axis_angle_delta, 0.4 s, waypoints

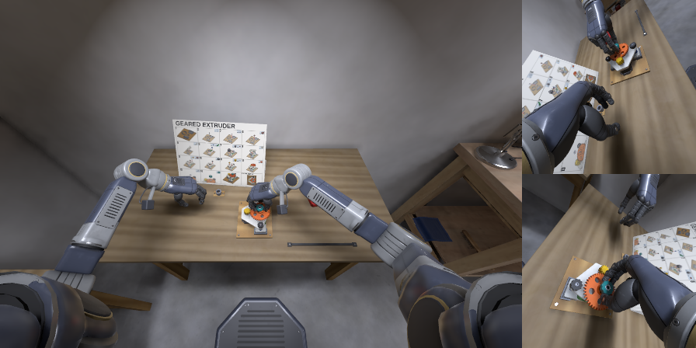R 470 5 98, 0 0 -100, 22 98 0, 22, tips 14 28 124, 25 64 126, 6 65 125, -10 40 61, -21 39 55. L 477 259 127, 0 0 -100, -35 94 0, 39, tips 15 -20 124, 24 -74 125, 6 -73 125, -10 -40 66, -22 -39 60. Base. Head 0 50. Camera 111 1 733, 64 0 -77, 0 -100 0

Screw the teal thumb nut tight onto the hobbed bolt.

right position: 0.0 -0.1 0.0; rotation: 0.00 -0.01 -1.00 38.0; gripper: 0.7; thumb: 0.4 1.2 -0.3; index: -0.2 -0.8 -0.2; middle: 0.0 -0.5 -0.1; ring: 0.0 0.0 -0.3; little: 0.0 0.1 -0.3
left position: 0.0 0.0 0.0; gripper: 3.9; thumb: 0.0 0.0 -0.1; middle: 0.0 0.0 0.0; ring: 0.0 0.0 0.0; little: 0.1 0.0 -0.1
base: 0.0 0.0 0.0
